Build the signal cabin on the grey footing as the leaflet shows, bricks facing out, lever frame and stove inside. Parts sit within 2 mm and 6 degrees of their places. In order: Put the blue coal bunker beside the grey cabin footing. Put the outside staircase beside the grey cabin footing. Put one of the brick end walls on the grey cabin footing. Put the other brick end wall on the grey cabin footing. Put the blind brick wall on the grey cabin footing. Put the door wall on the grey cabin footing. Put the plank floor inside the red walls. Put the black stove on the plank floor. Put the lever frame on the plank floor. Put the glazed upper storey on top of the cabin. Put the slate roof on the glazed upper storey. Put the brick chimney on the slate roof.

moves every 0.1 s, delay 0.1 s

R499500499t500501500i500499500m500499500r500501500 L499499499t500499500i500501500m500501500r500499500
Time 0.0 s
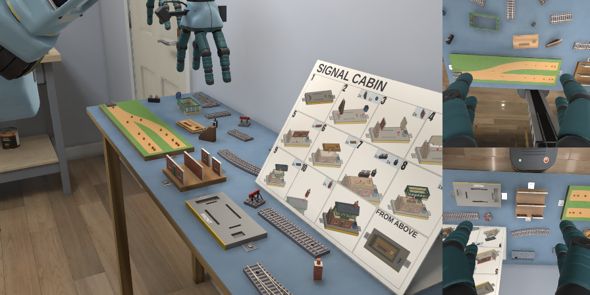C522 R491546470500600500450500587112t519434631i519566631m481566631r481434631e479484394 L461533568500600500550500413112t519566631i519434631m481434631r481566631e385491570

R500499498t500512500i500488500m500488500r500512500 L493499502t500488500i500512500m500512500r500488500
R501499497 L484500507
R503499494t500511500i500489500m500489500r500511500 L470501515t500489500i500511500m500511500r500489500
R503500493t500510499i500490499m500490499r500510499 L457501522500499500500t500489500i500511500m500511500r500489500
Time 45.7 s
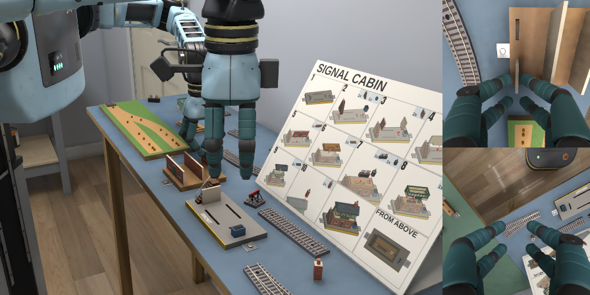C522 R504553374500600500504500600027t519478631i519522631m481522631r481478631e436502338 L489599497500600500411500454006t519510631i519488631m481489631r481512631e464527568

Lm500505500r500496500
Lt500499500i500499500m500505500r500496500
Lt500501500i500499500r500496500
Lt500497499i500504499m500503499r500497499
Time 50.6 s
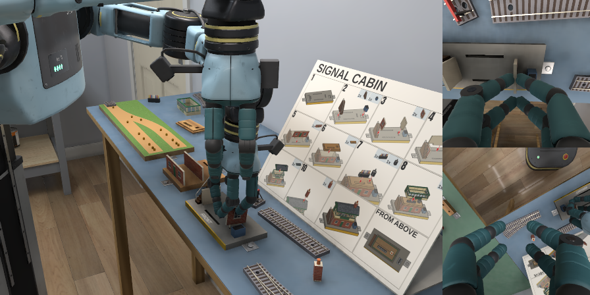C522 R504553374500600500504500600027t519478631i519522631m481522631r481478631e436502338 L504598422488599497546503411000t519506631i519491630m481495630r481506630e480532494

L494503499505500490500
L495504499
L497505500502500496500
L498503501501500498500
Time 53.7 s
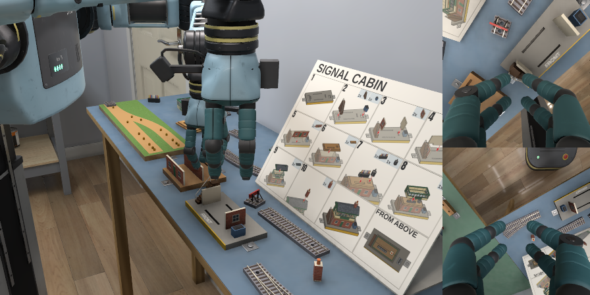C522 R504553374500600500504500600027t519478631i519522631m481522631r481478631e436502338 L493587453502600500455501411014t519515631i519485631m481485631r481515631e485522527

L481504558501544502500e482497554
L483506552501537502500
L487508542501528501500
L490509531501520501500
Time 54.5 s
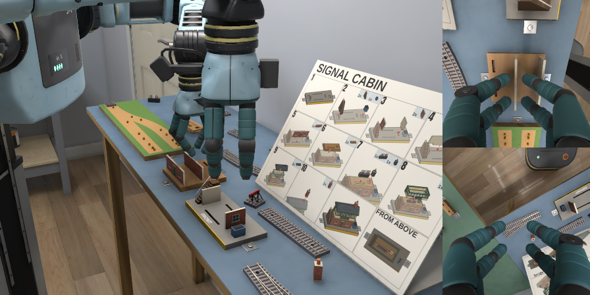C522 R504553374500600500504500600027t519478631i519522631m481522631r481478631e436502338 L486591478500600499411500454014t519515631i519485631m481485631r481515631e476521553

hold
L500509500501500500500t500502500i500497500m500497500r500503500
L500518500
L500524500
L499523501i500499500
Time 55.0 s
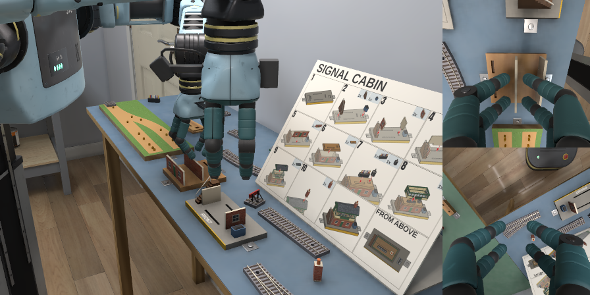C522 R504553374500600500504500600027t519478631i519522631m481522631r481478631e436502338 L486593478500600500411500454017t519516631i519483631m481484631r481516631e477522552

L499516501500501500500
hold
hold
hold
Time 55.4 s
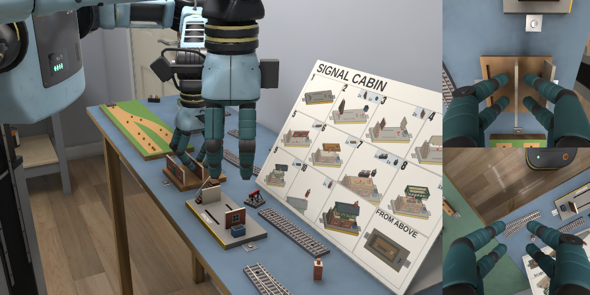C522 R504553374500600500504500600027t519478631i519522631m481522631r481478631e436502338 L486600478499600501411500455019t519517631i519482631m481482631r481518631e477525551

hold
Lt500496500i500504500m500505500r500495500
hold
Lt500496500i500504500
Lt500496500i500504500m500505500r500495500
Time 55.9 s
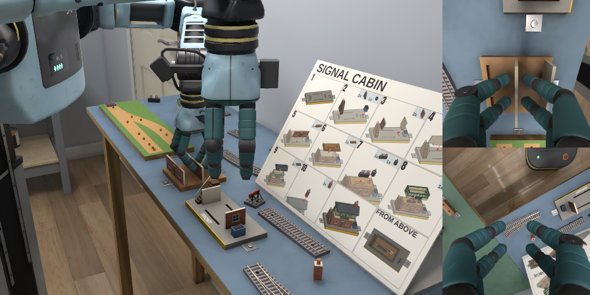C522 R504553374500600500504500600027t519478631i519522631m481522631r481478631e436502338 L486600478500600500411500455013t519514631i519485631m481486631r481514631e477525551

Lt500496500i500504500m500505500r500495500
Lt500496500i500504500
Lt500496500i500504500m500505500r500495500
Lt500496500i500504500m500505500r500495500
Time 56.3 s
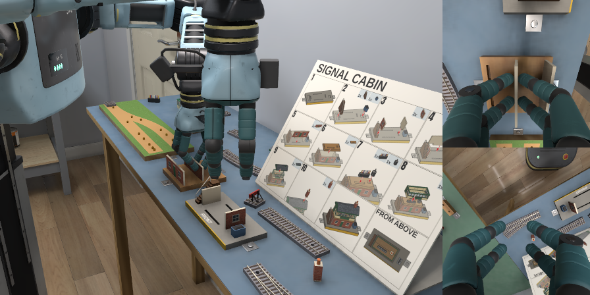C522 R504553374500600500504500600027t519478631i519522631m481522631r481478631e436502338 L486600478500600500411500455004t519509631i519489631m481490631r481510631e477525551

Lt500495500i500505500m500500499r500499500
Lt500498499i500503499m500504498r500496498
Lt500495497i500509496m500510495r500490495
Lt500491495i500515492m500517492r500484492
Li500516492m500517492r500484492
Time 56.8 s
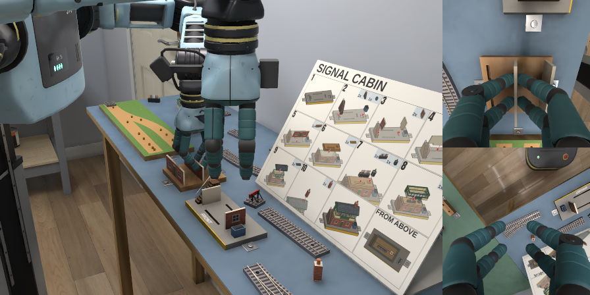C522 R504553374500600500504500600027t519478631i519522631m481522631r481478631e436502338 L486600478500600500411500455000t519508631i519491631m481491631r481508631e477525551

Li500515492
hold
hold
L499492500500498500500i500514493
L499484500500494500500
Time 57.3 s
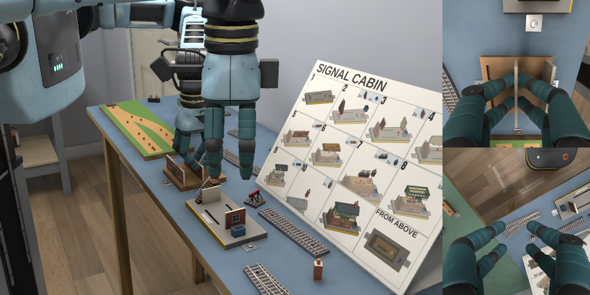C522 R504553374500600500504500600027t519478631i519522631m481522631r481478631e436502338 L486600478500600500411500455000t519507630i519492630m481492631r481507631e477525551

L500475498500482499500
L502471496500470499500
L504470491500457500500
Re501499501 L507471487500449500500e506488489
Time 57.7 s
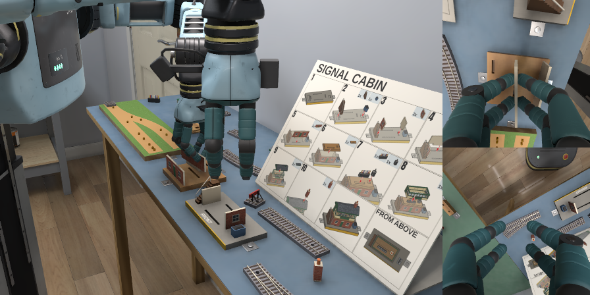C522 R504553374500600500504500600027t519478631i519522631m481522631r481478631e436502338 L486593477500600500420500440000t519507630i519492630m481493631r481507631e477523552

L510475482500444500500e509489482
L511480479500443500500e510492479
L512486477500442500500e510494478
L512490476500442499500
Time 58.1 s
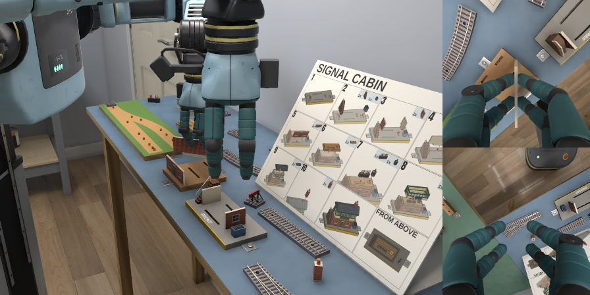C522 R504553374500600500504500600027t519478631i519522631m481522631r481478631e436502339 L490584472500600500469500405000t519507630i519492630m481493631r481507631e479519547

L513493476500442499500
L513494476500442499500
L513497476499441499500
L513498476499441499500
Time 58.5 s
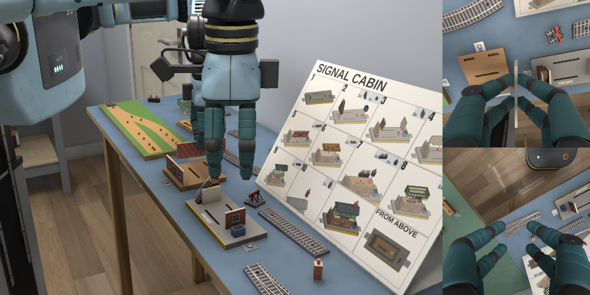C522 R504553374500600500504500600027t519478631i519522631m481522631r481478631e436502339 L494582463500600501535501406000t519507630i519492630m481493631r481507631e483518538

L514500475500441499500
L514501475500442499500
L514503474500442499500
L514505474499443499500
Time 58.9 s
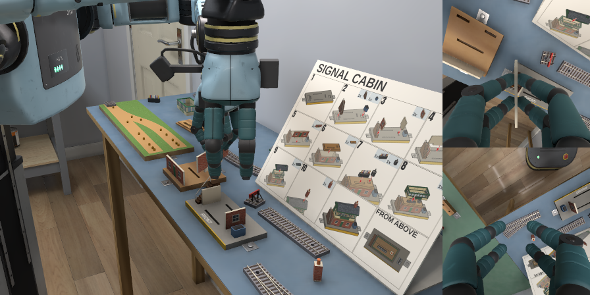C522 R504553374500600500504500600027t519478631i519522631m481522631r481478631e436502339 L499582455500600501587501450000t519507630i519492630m481493631r481507631e485519529

L514509475499445500500
L512513477499449500500
L510518482500455500500
L507522486500463499500
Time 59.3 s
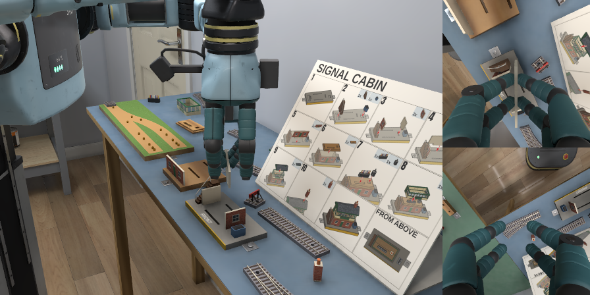C522 R504553374500600500504500600027t519478631i519522631m481522631r481478631e436502339 L504584446499600501599501512000t519507630i519492630m481493631r481507631e486521520

L502525491500476499500
L499525495499488499500
L497522498
L497517499
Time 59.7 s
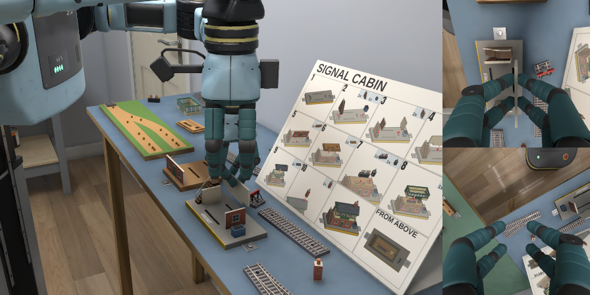C522 R504553374500600500504500600027t519478631i519522631m481522631r481478631e436502339 L506592442499600501590501544000t519507630i519492630m481493631r481507631e486525514

L497511500
hold
hold
hold
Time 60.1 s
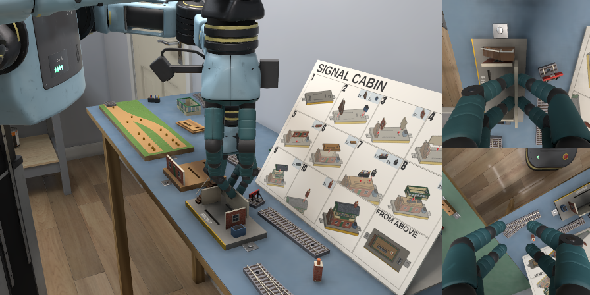C522 R504553374500600500504500600027t519478631i519522631m481522631r481478631e436502339 L505597441499600500589501545000t519507630i519492630m481493631r481507631e485527514

L498500501
L497500501499500499500
L497501500
L498501501
L498501501
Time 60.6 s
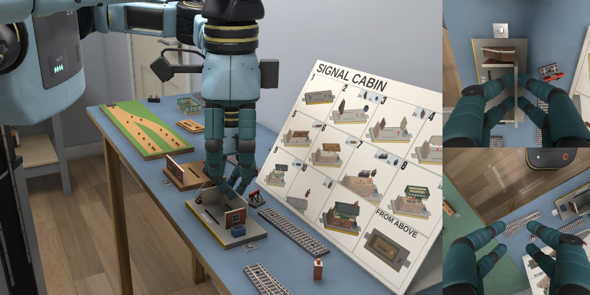C522 R504553374500600500504500600027t519478631i519522631m481522631r481478631e436502339 L505597441500600499589500545000t519507630i519492630m481493631r481507631e485527514

L499502501
L499502501
L499502501
L499502501
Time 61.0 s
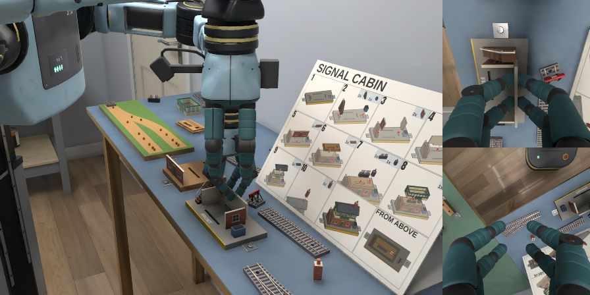C522 R504553374500600500504500600027t519478631i519522631m481522631r481478631e436502339 L505598441500600499589500545000t519507630i519492630m481493631r481507631e485528514

L499503501
L499504501
L499504501
L499503501
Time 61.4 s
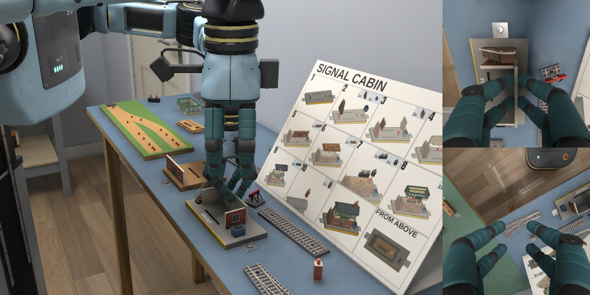C522 R504553374500600500504500600027t519478631i519522631m481522631r481478631e436502339 L505599441500600499589500545000t519507630i519492630m481493631r481507631e485528514

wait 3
Lt500495498i500507497m500508497r500492497
Lt501500500i500499500m500501500r500499500
Lt500502500i500498500m500498500r500502500
Lt500504500i500496500m500496500r500504500
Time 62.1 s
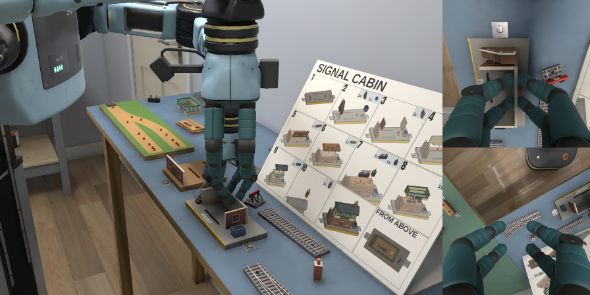C522 R504553374500600500504500600027t519478631i519522631m481522631r481478631e436502339 L505600441500600499589500545000t519507631i519491631m481492631r481508631e485529514

Lt500506500i500494500m500494500r500507500
Lt500506500m500494500
Li500497500m500496500r500504500
hold
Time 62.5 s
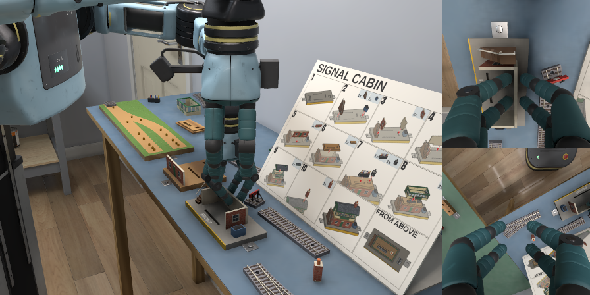C522 R504553374500600500504500600027t519478631i519522631m481522631r481478631e436502339 L505600441500600499589500545011t519513631i519486631m481487631r481513631e485529514

hold
hold
L499491501
L498482502
L495469506
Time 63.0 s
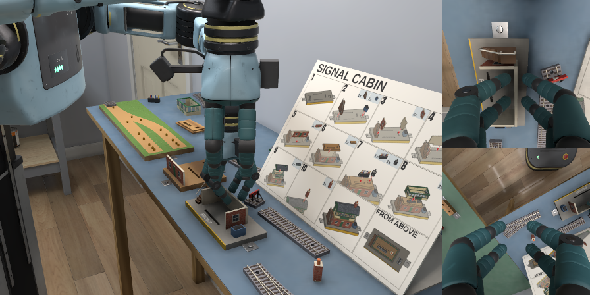C522 R504553374500600500504500600027t519478631i519522631m481522631r481478631e436502339 L505599441500600499589500545014t519515631i519485631m481485631r481515631e485529514

L489460512
L478460526
L467466539e497478543
L458478550
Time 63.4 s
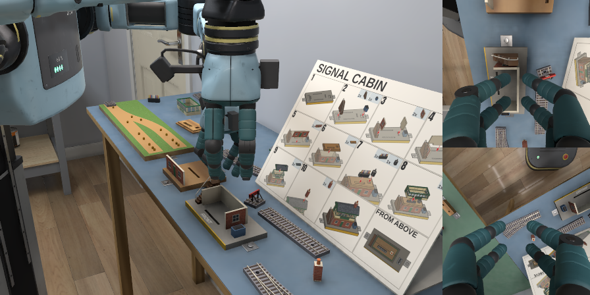C522 R504553374500600500504500600027t519478631i519522631m481522631r481478631e436502339 L500587446501600499589500545014t519515631i519485631m481485631r481515631e486523519

L453487556501500501500
L451496558
L451502557
L455510552
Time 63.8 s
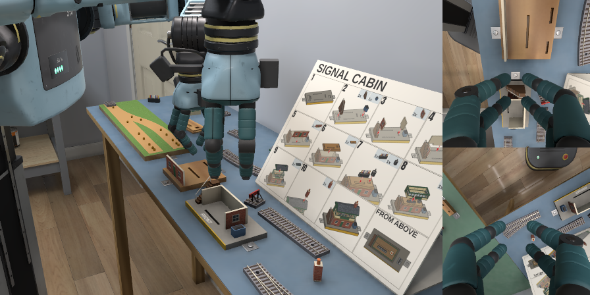C522 R504553374500600500504500600027t519478631i519522631m481522631r481478631e436502339 L486583464501600499589499545014t519515631i519485631m481485631r481515631e483518538

L461516545
L472521533
L481521522501499501500
L490515511
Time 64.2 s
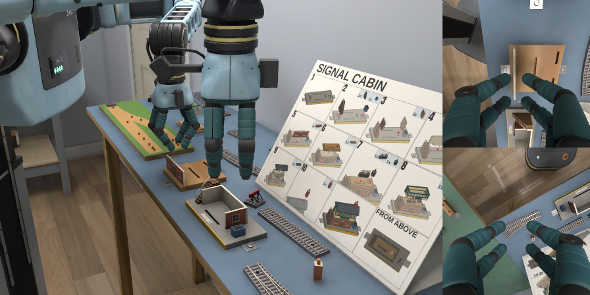C522 R504553374500600500504500600027t519478631i519522631m481522631r481478631e436503339 L474588478501600499589500545014t519515631i519485631m481485631r481515631e476520553

hold
hold
L498500501
hold
hold
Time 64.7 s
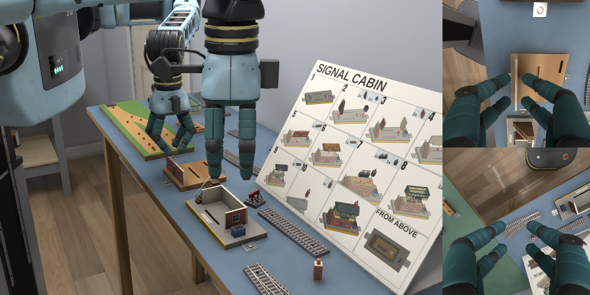C522 R504553374500600500504500600027t519478631i519522631m481522631r481478631e436502339 L472591479500600500589500546014t519515631i519485631m481485631r481515631e475522555

L499509501t500502500i500497500m500498500r500503500
L500518501
L499524501501501500500m500498500r500502500
L499524501e503508494
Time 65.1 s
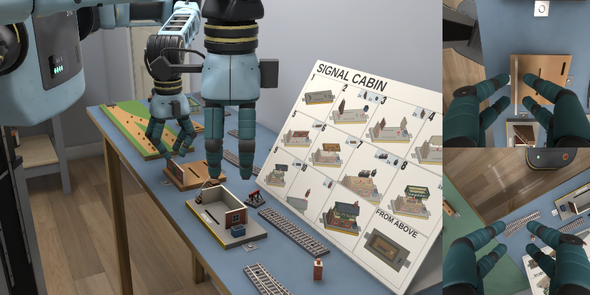C522 R504553374500600500504500600027t519478631i519522631m481522631r481478631e436502339 L473594480500600500589500546018t519517631i519483631m481483631r481517631e475523555

L499516500
L499508500500500500500
hold
hold
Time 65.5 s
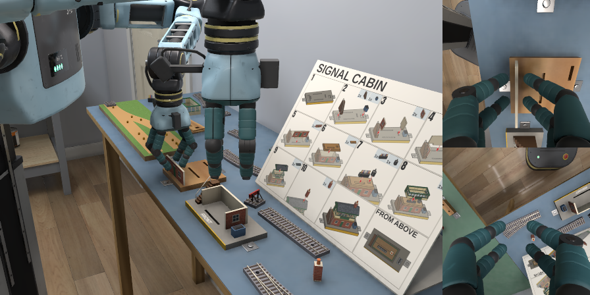C522 R504553374500600500504500600027t519478631i519522631m481522631r481478631e436502339 L472600479500600501589500545019t519517631i519482631m481483631r481517631e476525553

L499500501
hold
Lt500496500i500505500m500505500r500495500
hold
Lt500496500m500505500r500495500
Lt500496500i500505500m500505500r500495500
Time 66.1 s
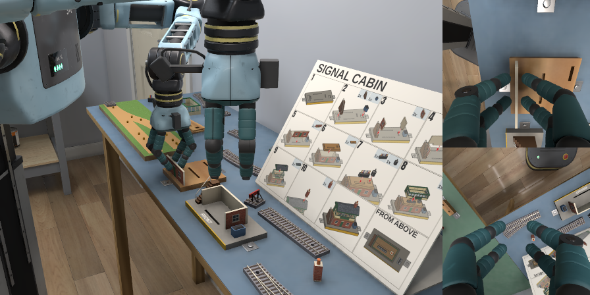C522 R504553374500600500504500600027t519478631i519522631m481522631r481478631e436502339 L472600479500600501589500545012t519514631i519486631m481486631r481514631e476525553

Lt500496500i500505500m500505500r500495500
Lt500496500m500505500r500495500
Lt500496500i500505500m500505500r500495500
Lt500496500i500505500m500505500r500499500
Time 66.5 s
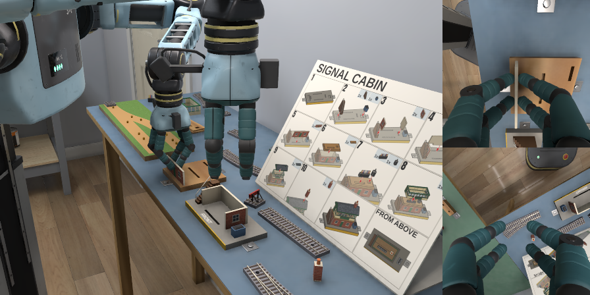C522 R504553374500600500504500600027t519478631i519522631m481522631r481478631e436502339 L472600479500600501589500545003t519509631i519491631m481491632r481509632e476525553

Lt499500500i500501500m500502499r500498499
Lt500496498i500506497m500508496r500491496
Lt500492496i500512494m500513493r500485493
Lt500490495i500516492m500517491r500482491
Li500515492
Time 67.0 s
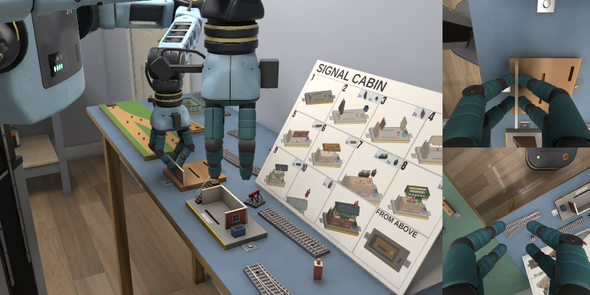C522 R504553374500600500504500600027t519478631i519522631m481522631r481478631e436502339 L472600479500600501589500545000t519508631i519492631m481493631r481508631e476525553

Lm500516492
L499498501
L499492501i500514493
L500483499
L504473490
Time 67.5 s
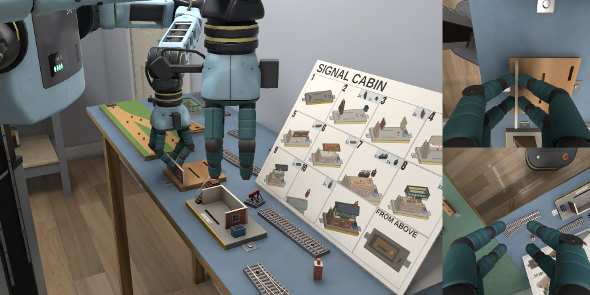C522 R504553374500600500504500600027t519478631i519522631m481522631r481478631e436502339 L472599480500600501589500545000t519508630i519493630m481493631r481508631e476525553

L509467478
L517470461
L523477447
L527486438
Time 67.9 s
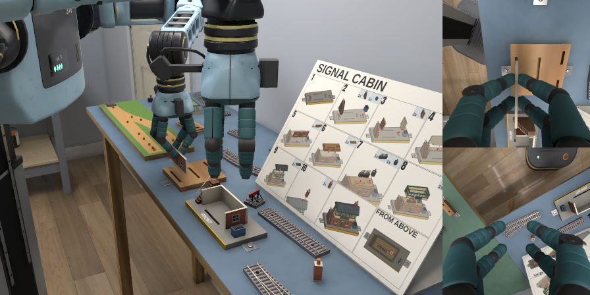C522 R504553375500600500504500600027t519478631i519522631m481522631r481478631e436502339 L475590473500600501589500545000t519508630i519493630m481493631r481508631e479521548

L528493435499500500500
L527498435
L526502438
L523509448
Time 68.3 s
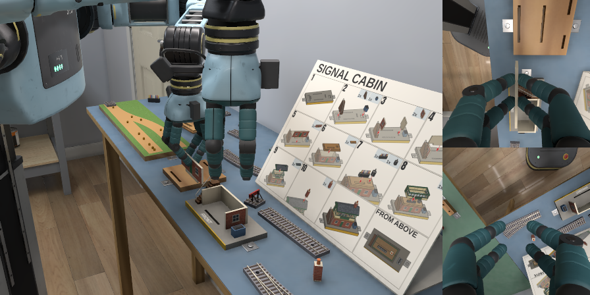C522 R504553374500600500504500600027t519478631i519522631m481522631r481478631e436502339 L485586452499600502589500545000t519508630i519493630m481493631r481508631e485521527

L519516459
L513521475
L508523489
L505521498
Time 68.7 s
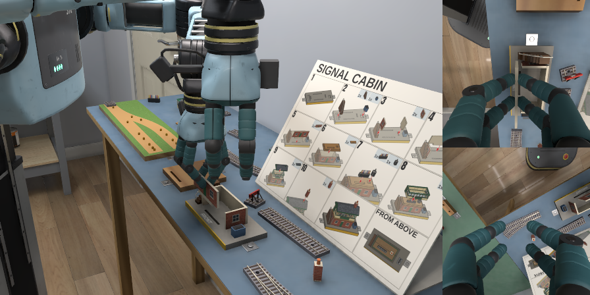C522 R504553374500600500504500600027t519478631i519522631m481522631r481478631e436502339 L492590436499600501589501545000t519508630i519493630m481493631r481508631e485524511

L503517502
hold
hold
L499501501
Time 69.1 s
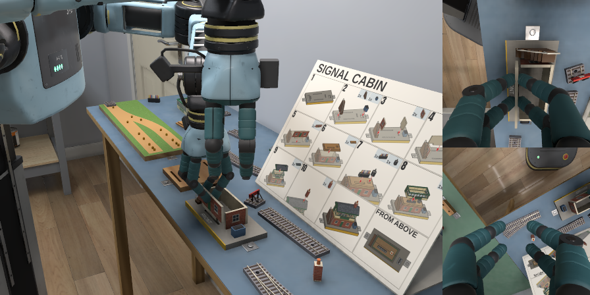C522 R504553374500600500504500600027t519478631i519522631m481522631r481478631e436502339 L493596436499600501589500545000t519508630i519493630m481493631r481508631e485527510

hold
L499500501
hold
L500500501
L501501501499499501500
L502501501
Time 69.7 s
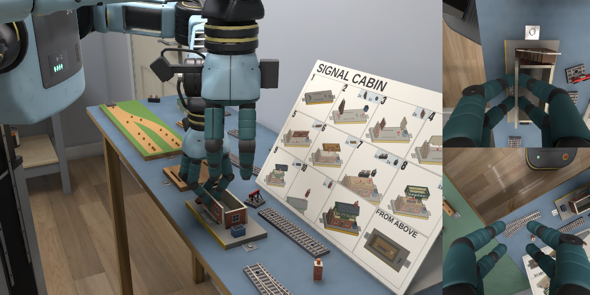C522 R504553374500600500504500600027t519478631i519522631m481522631r481478631e436502339 L493597436500600500589500545000t519508630i519493630m481493631r481508631e485527510

L501501502
L500502502
hold
L499502501
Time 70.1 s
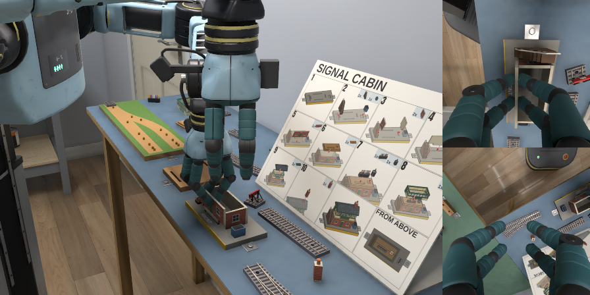C522 R504553374500600500504500600027t519478631i519522631m481522631r481478631e436502339 L494598436499600500589501546000t519508630i519493630m481493631r481508631e485528511

L499502501
L499502501
L499503501
L499503501
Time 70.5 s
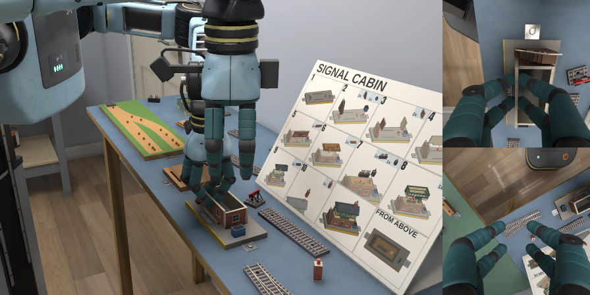C522 R504553374500600500504500600027t519478631i519522631m481522631r481478631e436502339 L494599436499600500589501546000t519508630i519493630m481493631r481508631e485528511

L499504501
L499503501
hold
hold
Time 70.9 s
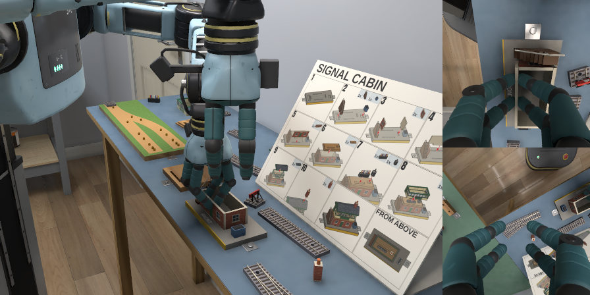C522 R504553374500600500504500600027t519478631i519522631m481522631r481478631e436502339 L494600436499600500589501546000t519508630i519493630m481493631r481508631e485529510

hold
Lt500494497i499511495m499512494r499487494
Lt500498499i500504498m500504498r500496498
Lt500501500i500499500m500499500r500501500
Lt500503500i500497500m500497500r500503500
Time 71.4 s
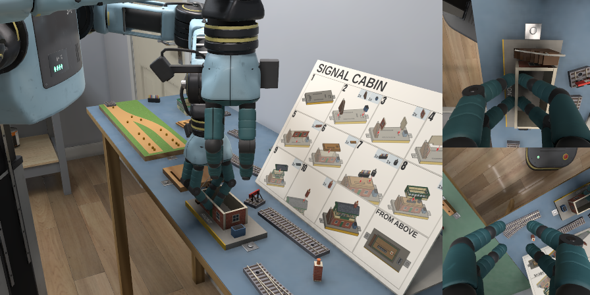C522 R504553374500600500504500600027t519478631i519522631m481522631r481478631e436502339 L494600436499600500589501546001t519509630i519492631m481492631r481509631e485529510

Lt500505500i500495500m500495500r500505500
Lt500506500i500494500m500493500r500507500
Lt500504501m500495500r500505500
hold
hold
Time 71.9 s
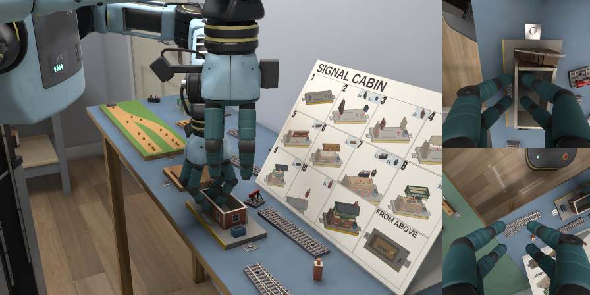C522 R504553374500600500504500600027t519478631i519522631m481522631r481478631e436502339 L494600436499600500589501546012t519515631i519486631m481486631r481514631e485529510

hold
L499491501t500512500i500488500m500488500r500511500
L499482503t500524500i500476500m500476500r500523500
L497470512t500525500i500475500m500475500r500525500
L496463524500499500500
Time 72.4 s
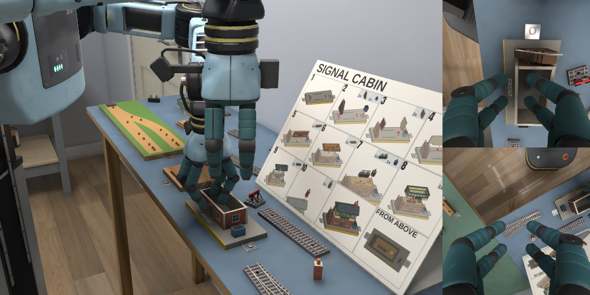C522 R504553374500600500504500600027t519478631i519522631m481522631r481478631e436502339 L494598436499600500589501546032t519525632i519477631m481476632r481523632e485528511

L493464542e502477541
L491470558501498500500
L489478570
L488485575501498501500
